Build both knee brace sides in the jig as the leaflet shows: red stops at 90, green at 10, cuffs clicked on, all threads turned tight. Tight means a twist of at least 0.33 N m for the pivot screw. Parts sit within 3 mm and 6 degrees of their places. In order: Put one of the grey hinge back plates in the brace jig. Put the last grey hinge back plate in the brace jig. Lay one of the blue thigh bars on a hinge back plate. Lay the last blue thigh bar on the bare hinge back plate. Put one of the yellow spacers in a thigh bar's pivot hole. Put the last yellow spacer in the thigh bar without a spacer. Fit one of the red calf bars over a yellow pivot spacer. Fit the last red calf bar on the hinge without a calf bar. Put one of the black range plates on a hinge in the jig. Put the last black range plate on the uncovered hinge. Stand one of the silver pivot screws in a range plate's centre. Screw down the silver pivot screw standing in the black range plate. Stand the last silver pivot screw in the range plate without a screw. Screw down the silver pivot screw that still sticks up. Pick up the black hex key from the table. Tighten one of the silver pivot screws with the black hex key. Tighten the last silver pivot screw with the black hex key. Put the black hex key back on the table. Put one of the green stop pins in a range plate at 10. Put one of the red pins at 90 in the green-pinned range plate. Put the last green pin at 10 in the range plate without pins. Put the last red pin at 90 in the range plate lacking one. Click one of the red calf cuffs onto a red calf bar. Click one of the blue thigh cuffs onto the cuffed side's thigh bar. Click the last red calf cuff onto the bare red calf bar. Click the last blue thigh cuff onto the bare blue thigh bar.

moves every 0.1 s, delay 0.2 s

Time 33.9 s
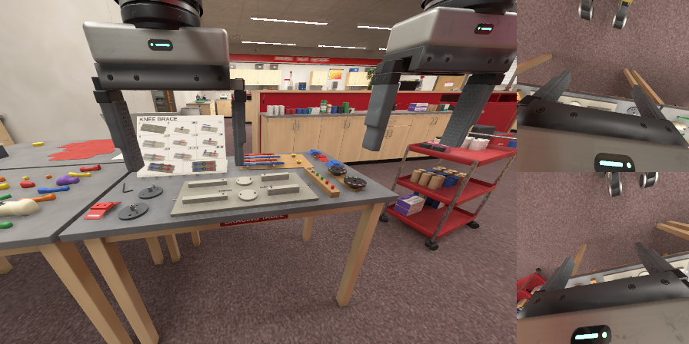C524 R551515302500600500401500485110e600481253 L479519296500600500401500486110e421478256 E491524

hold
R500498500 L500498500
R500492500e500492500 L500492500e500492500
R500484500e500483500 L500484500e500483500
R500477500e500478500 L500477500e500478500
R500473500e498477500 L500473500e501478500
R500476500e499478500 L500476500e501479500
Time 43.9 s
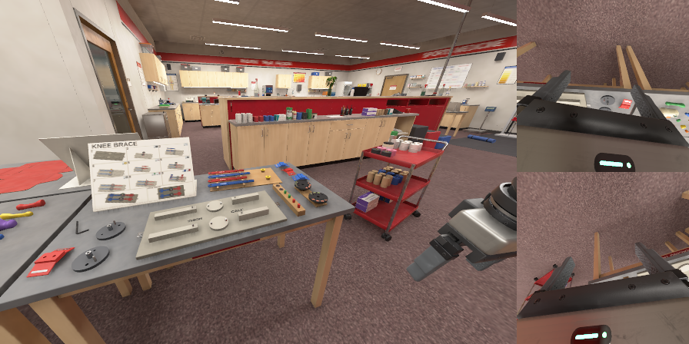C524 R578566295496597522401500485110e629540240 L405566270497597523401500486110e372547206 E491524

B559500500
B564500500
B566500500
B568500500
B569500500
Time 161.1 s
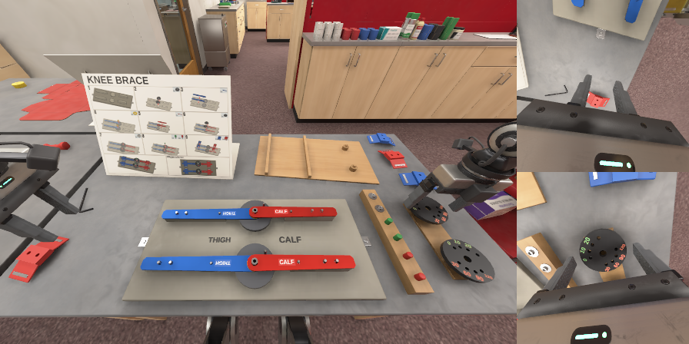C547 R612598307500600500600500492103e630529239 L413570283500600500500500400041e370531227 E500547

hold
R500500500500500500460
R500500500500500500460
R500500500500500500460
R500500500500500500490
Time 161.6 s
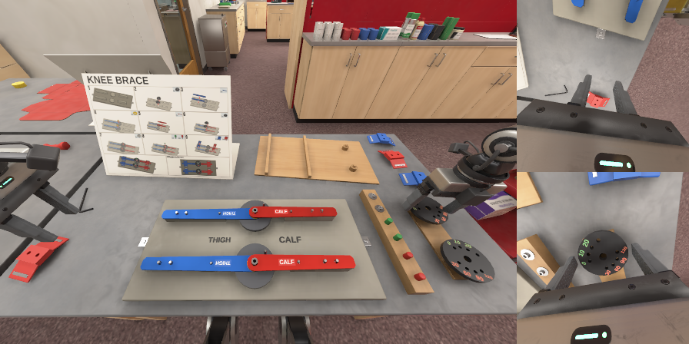C547 R612599307500600500600500492084e630530239 L413570283500600500500500400041e370531227 E500547

R500500500500500500490
R500500500500500500490
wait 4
R500498500
R500494500
R500483500
R497474500
R482474499501504499500
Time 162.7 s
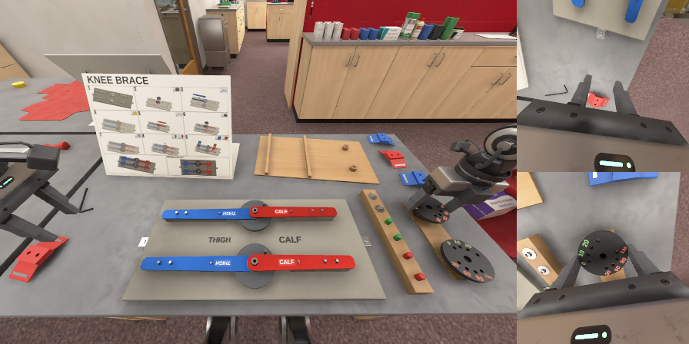C547 R612596307500600500600500492084e630529238 L413570283500600500500500400041e370531227 E500547

R464479498501507498500
R450488498502510497500
R442496498502511498500
R439500497503512498500
R438500497503513498500
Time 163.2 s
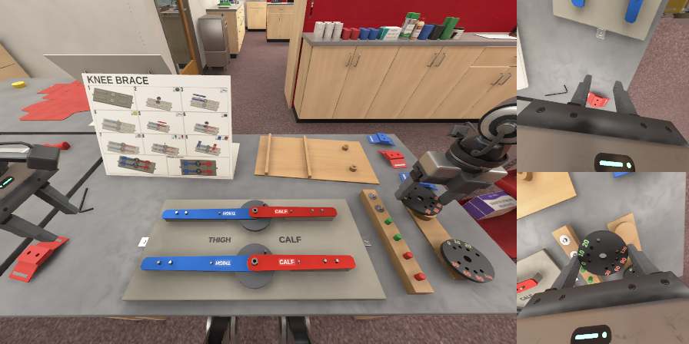C547 R592586307504600503598497478084e629529244 L413570283500600500500500400041e370531227 E500547

R438500498503513498500e485500547
R438501498503512499500
R438500498504512499500
R438500497504513499500
R438500497504513499500
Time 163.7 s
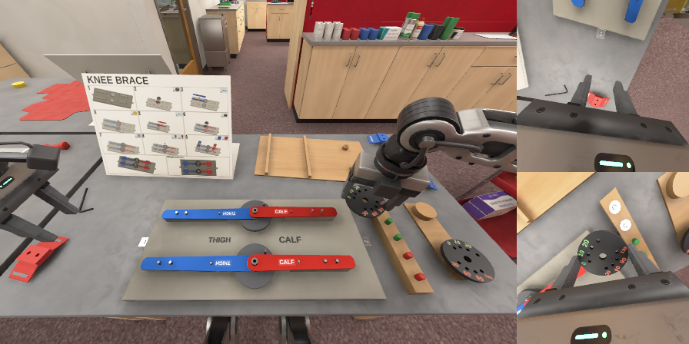C547 R558587305509599508590495456084e618531271 L413570283500600500500500400041e370531227 E500547

R438500497504513499500
R438500497504512499500e439501546
R438500497504512499500
R438500497504512499500e434498531
R439501497504512499500e432491523
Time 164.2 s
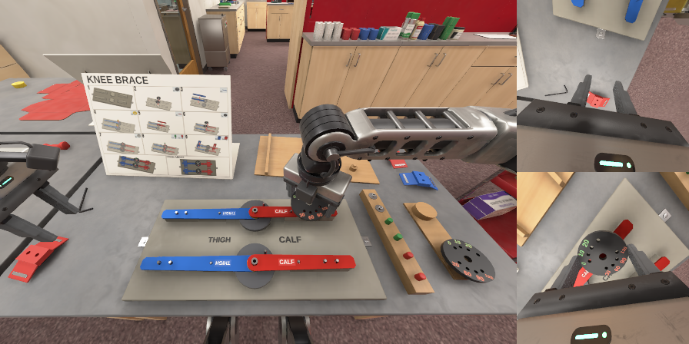C547 R524586304515598513577497436084e588532297 L413570283500600500500500400041e370531227 E500547

R448504498504510500500e442492514 Le500500499
R460507498504508500500
R475508499502505500500
R486506500501502501500
R494504500
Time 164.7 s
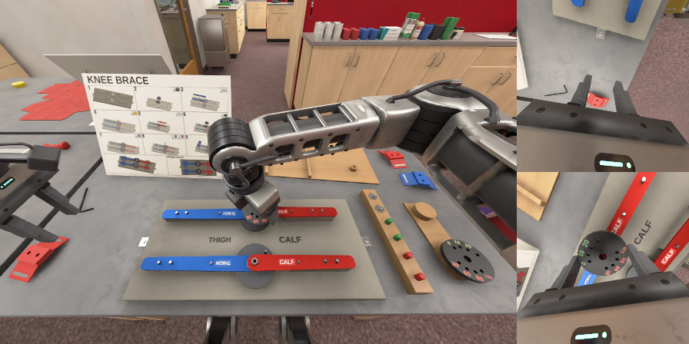C547 R499589303519597516565500424084e560531304 L413570283500600500500500400041e370531227 E500547

hold
hold
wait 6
R501501500
R501503500500501499500
R501504500
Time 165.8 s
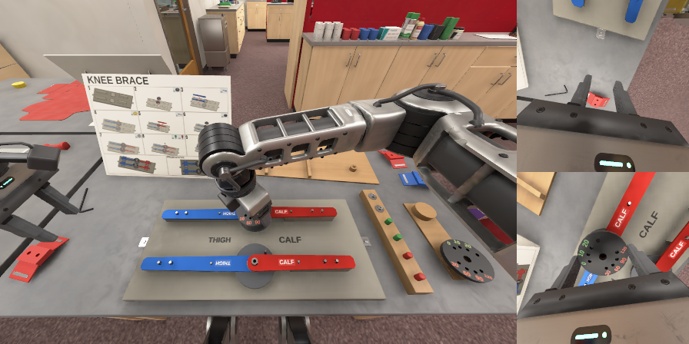C547 R498590303518597516565501424084e559532304 L413570283500600500500500400041e370531227 E500547

R500504500
R501503501
R502501502
hold
R501500501499500501500
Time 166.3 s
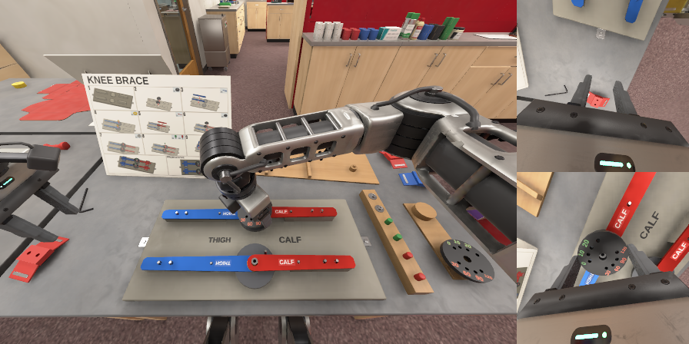C547 R499592303519597516564500423084e559533304 L413570283500600500500500400041e370531227 E500547

R501500501496500505500
R501501501492500510500
R501501500490500512500
R501501500490500511500
R500501500494500506500
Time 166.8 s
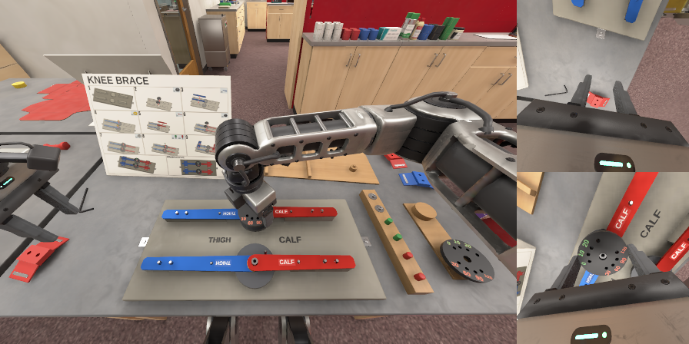C547 R499592303506600506564500423084e567536303 L413570283500600500500500400041e370531227 E500547

R500502500498500502500
R500503500
R500504500
hold
hold
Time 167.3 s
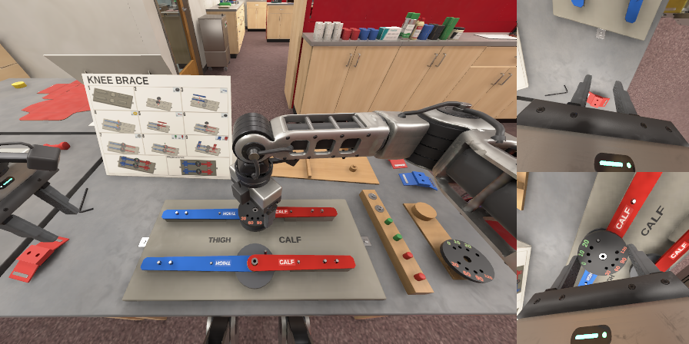C547 R499594303501600500564500423084e570538302 L413570283500600500500500400041e370531227 E500547

hold
R500500500500500500512
hold
hold
hold
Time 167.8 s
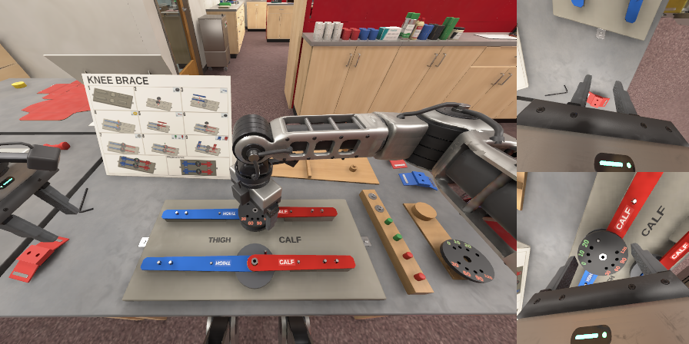C547 R499594303501600500564500423096e570538302 L413570283500600500500500400041e370531227 E500547

R500499500
R500497500
R500490500
R500479500
R511476497500497500500
R530480492500491500500
R547488489500487500507
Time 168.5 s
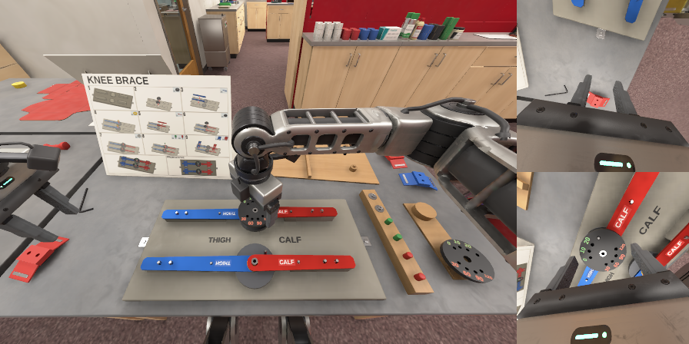C547 R499587303501600501565500424096e572534303 L413570283500600500500500400041e370531227 E500547

R556495487499484500500
R560499486499483500500
R561500485500482500500
R561500485500482499500
R561500485499482499500
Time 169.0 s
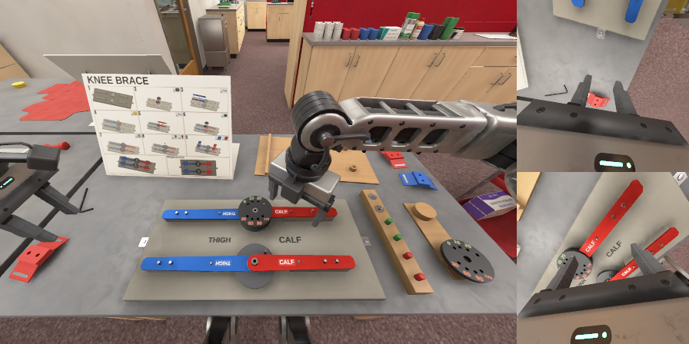C547 R527583296500600501583500444096e602533289 L413570283500600500500500400041e370531227 E500547

R562501485499482499500
R562501485499483499500
R562500486500483499500
R561500486500482500500
R561500485500482500500
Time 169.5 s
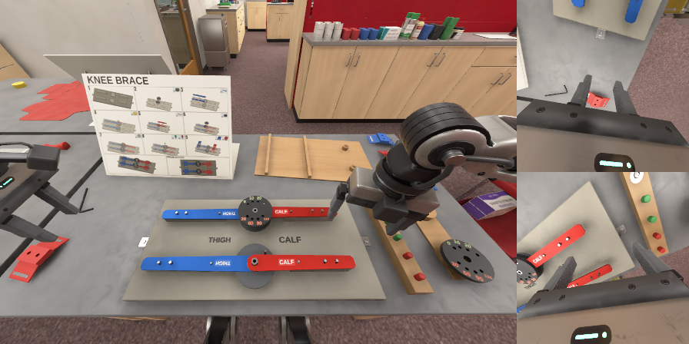C547 R560583288500600500597500474103e627530253 L413570283500600500500500400041e370531227 E500547

R562500485499482499500
R562500486499482499500e499493435
R561500486500482500500e493498442
R555502487500484500500
R546506489500487499500
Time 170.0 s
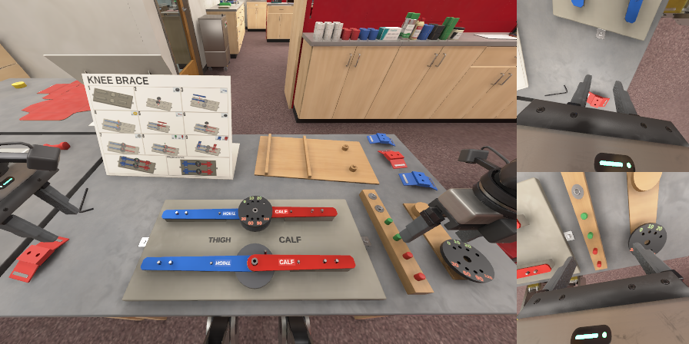C547 R593583280500600500600500507103e629526215 L413570283500600500500500400041e370531227 E500547

R533508492500490499500
R519507495500494499500
R509505498500497499500
hold
hold
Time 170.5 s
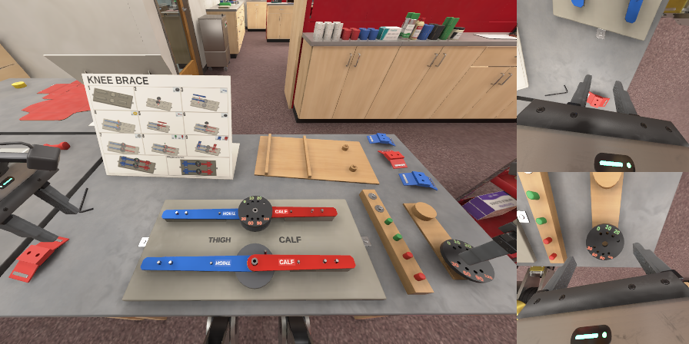C547 R612586276500600500597500526103e626525205 L413570283500600500500500400041e370531227 E500547

R500500500
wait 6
R500503500
R500507500
R499514501
R499519501
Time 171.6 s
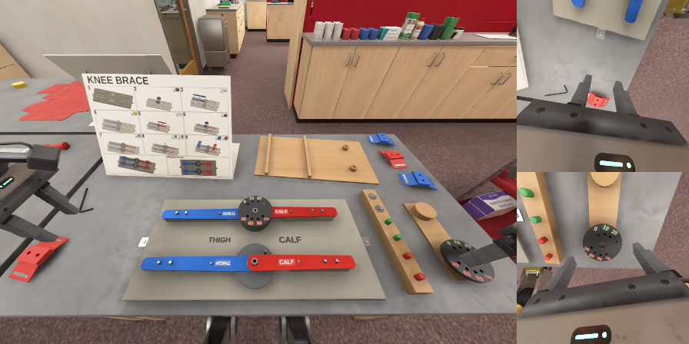C547 R613588276501600500597499526103e626524205 L413570283500600500500500400041e370531227 E500547

R500521501
R500521500
R500516500
R500509500499501501500
R500504500
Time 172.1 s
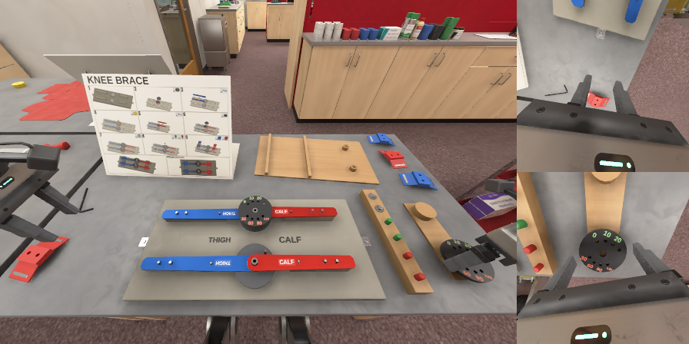C547 R612598276500600500597500526103e627524208 L413570283500600500500500400041e370531227 E500547

R500501500500500500500
hold
hold
R500500500500500500460
R500500500500500500460
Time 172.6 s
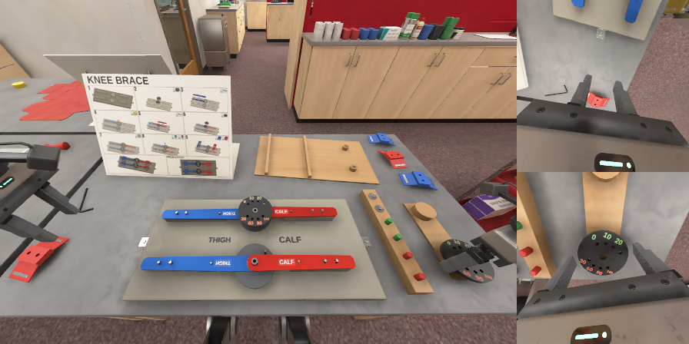C547 R612599276500600500597500526103e627524209 L413570283500600500500500400041e370531227 E500547

R500500500500500500460
R500500500500500500490
R500500500500500500490
R500500500500500500490
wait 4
R500498500
R500494500
R500483500e499503493
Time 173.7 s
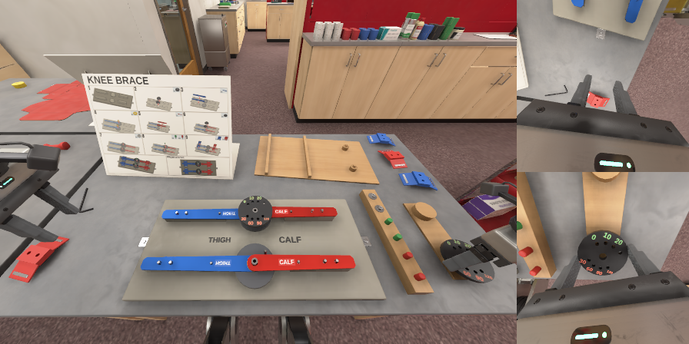C547 R612599276500600500597500526084e627524208 L413570283500600500500500400041e370531227 E500547

R498472501
R492464504
R482462507
R466473514500499500500
R451488519
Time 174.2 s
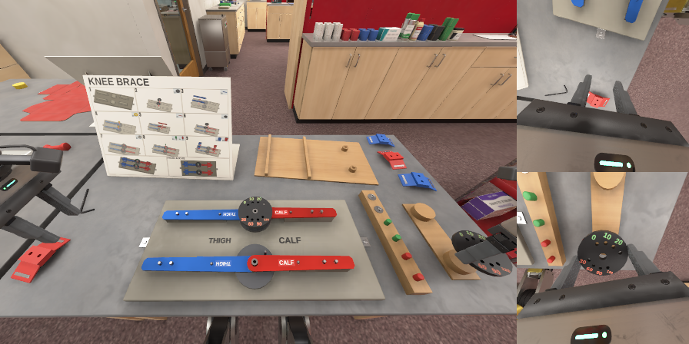C547 R608584278500600500597500525084e627526208 L413571283500600500500500400041e370531227 E500547

R442497520500498499500e509507554
R439500518501497499500
R438500515502497499500
R437500511501496499500
R436500507502495498500
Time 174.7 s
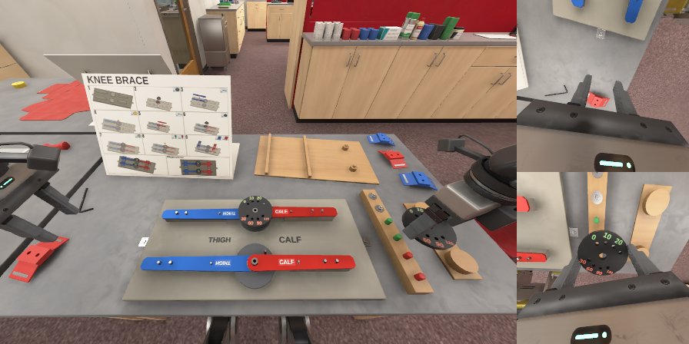C547 R578580287502600501596497529084e630528238 L413570283500600500500500400041e370531227 E500547

R436500504502494498500
R436500500502493498500e460503576
R436500496502493497500e448498574
R437500492502492496500
R438500488502491496500
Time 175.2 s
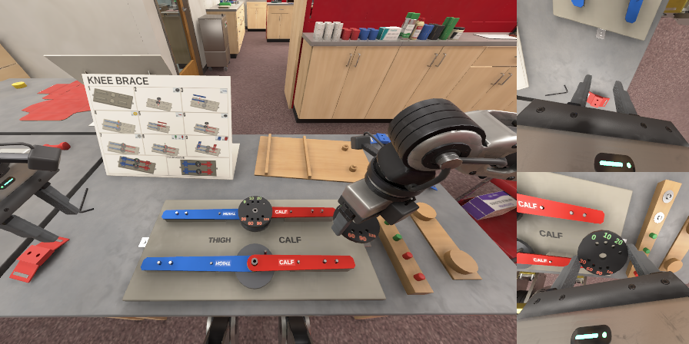C547 R543581289507600505591491540084e611530280 L413571283500600500500500400041e370531227 E500547

R439499484503490496500e422484546
R440499480503489496500e417477535
R442501478502489495500e414476522
R447505477502489495500e420484511
R460513482501492497500
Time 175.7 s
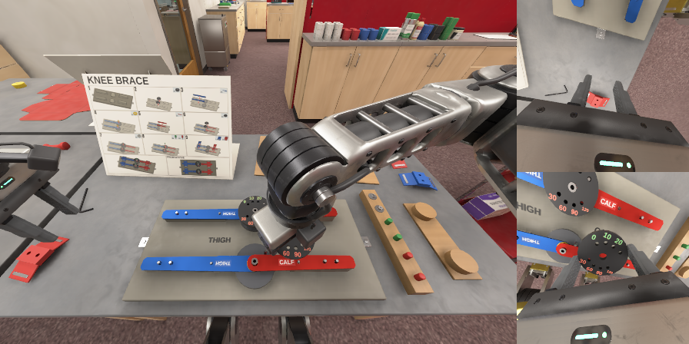C547 R511580280515598512581480556084e567522303 L413570283500600499500499400041e370531227 E500547

R475521487500495498500
R488521494500497499500
R496515498
R499508499
hold
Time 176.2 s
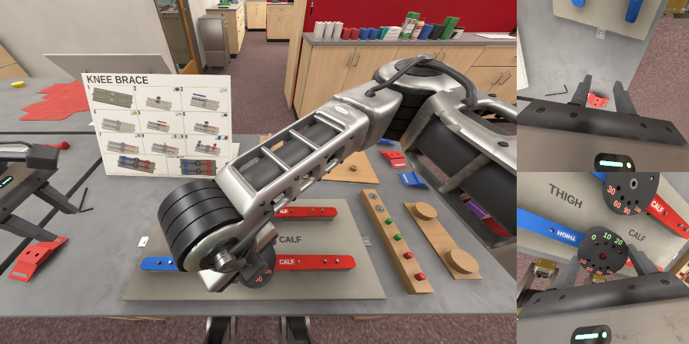C547 R498589274519597515574476562084e548525304 L413570283500600500500500400041e370531227 E500547

hold
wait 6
R500502500501500500500
R500504500
R500506499
R500506500
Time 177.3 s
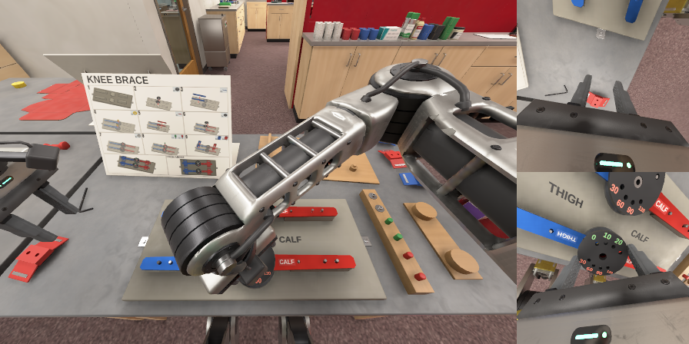C547 R498590274518597516574476562084e547525304 L413570283500600500500500400041e370531227 E500547

R501503501
R502501502
hold
R501500500499500501500
R501500500496500505500
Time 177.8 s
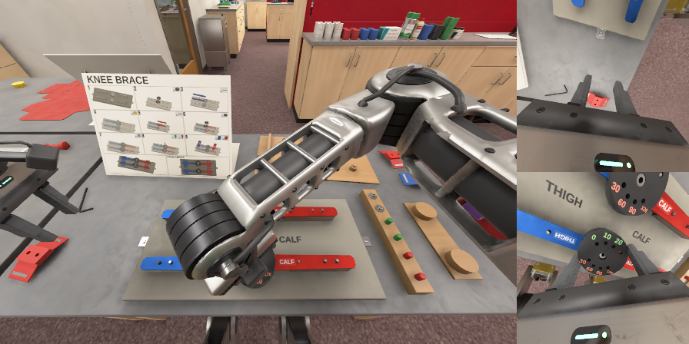C547 R499592274518597516574476562084e548526304 L413570283500600500500500400041e370531227 E500547

R501500500492500509500
R501500501490500511500
R501501500490500511500
R500501500494500507500
R500502500
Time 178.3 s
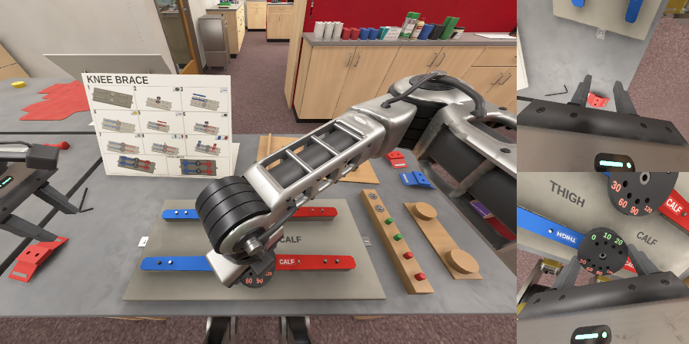C547 R499592274504600504577495564084e562530304 L413570283500600500500500400041e370531227 E500547

R500503500
R500504500
hold
hold
R500501499500500500512
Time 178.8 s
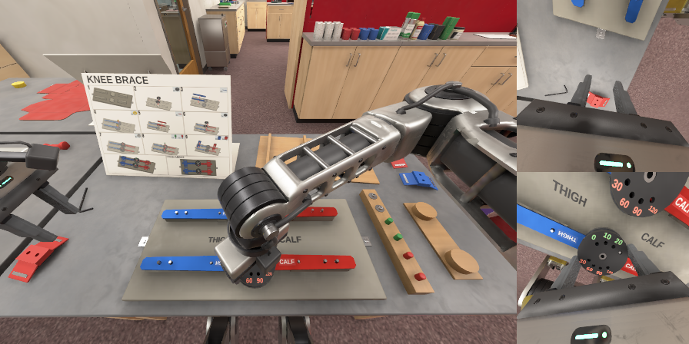C547 R499594274500600500577500564084e564532304 L413570283500600500500500400041e370531227 E500547

hold
R500500500
hold
hold
R500498500
R500494500
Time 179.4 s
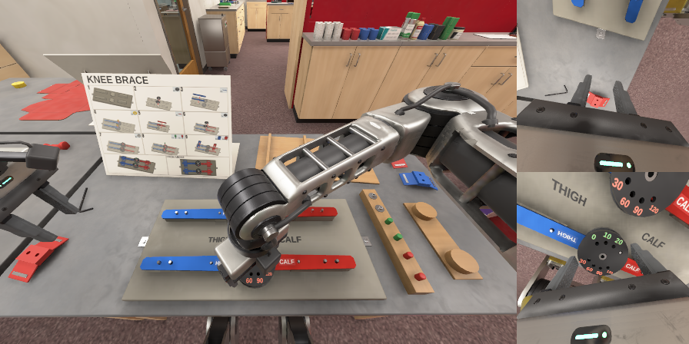C547 R499594274500600500577500564096e564532304 L413570283500600500500500400041e370531227 E500547

R500485500
R503476502500499500500
R518476510500496500500
R535481519500492500460
R549490526499488500460
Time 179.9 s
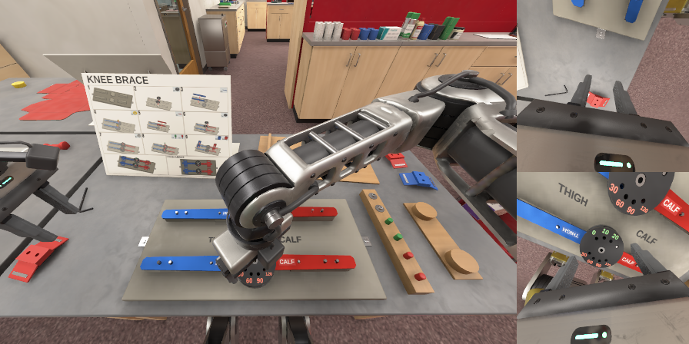C547 R502585276500600501575500566096e569527304 L413570283500600500500500400041e370531227 E500547

R555497529499486500460
R557500530500486500468
R558500531501486499500
R558500531500485499500e552499457
R558500531500485499500e544497456
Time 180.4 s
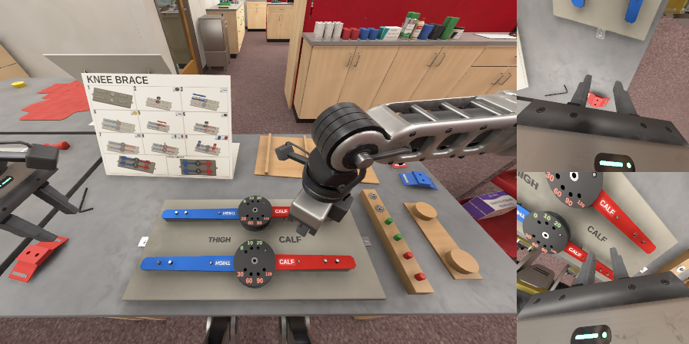C547 R531582291500600500557500582024e603526288 L413570283500600500500500400041e370531227 E500547

R558500531500485499500
R558500532500486499500
R558500532501486500500
R556501530501486500500
R548504526500487499500
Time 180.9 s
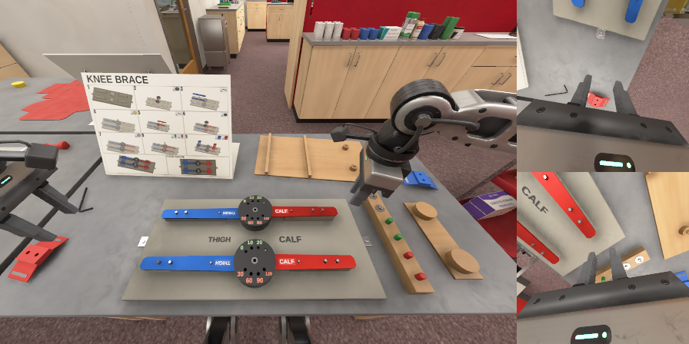C547 R563582308499600500533500595024e621526266 L413570283500600500500500400041e370531227 E500547

R538508521500490499500
R525508514500493499500
R513507507
R504504503
hold
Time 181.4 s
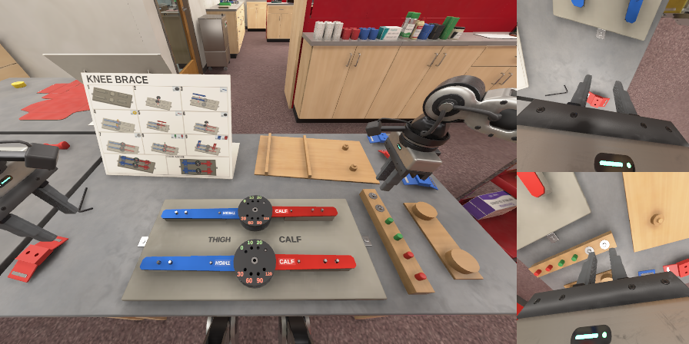C547 R581585318500600500517500599024e624528260 L413570283500600500500500400041e370531227 E500547

R500500500
hold
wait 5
R500505500500499500500
R500512500
R500521500
